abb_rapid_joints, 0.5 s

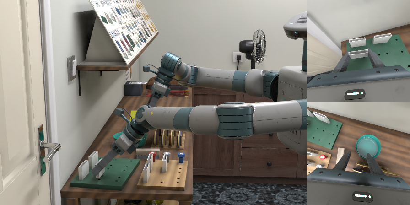R joints 88 50 -69 117 73 -101 70, 634 -282 948, 42 -7 -91, -16 -99 0, 64. L joints 95 22 -101 82 63 -49 51, 848 37 866, 64 -26 -73, -38 -93 0, 68. Torso joints 562. Base. Camera 931 1588 1446, -17 -96 -22, -98 18 -1
T_ROB_R: MoveAbsJ [87.5,49.8,-68.6,116.5,72.6,-100.9,70.5], vmax, fine, tool0;
T_ROB_R: g_MoveTo 64.3;
T_ROB_L: MoveAbsJ [94.6,22.4,-100.9,81.8,62.7,-49.0,51.1], vmax, fine, tool0;
T_ROB_L: g_MoveTo 67.7;
Set_torso [562.5];
Set_base [0.0,0.0,0.0];

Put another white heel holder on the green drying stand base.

T_ROB_R: MoveAbsJ [88.0,49.5,-68.4,115.9,73.0,-101.2,70.1], vmax, fine, tool0;
T_ROB_L: MoveAbsJ [93.9,21.9,-102.5,81.0,62.0,-47.3,52.1], vmax, fine, tool0;
T_ROB_L: g_MoveTo 57.8;
Set_torso [556.7];
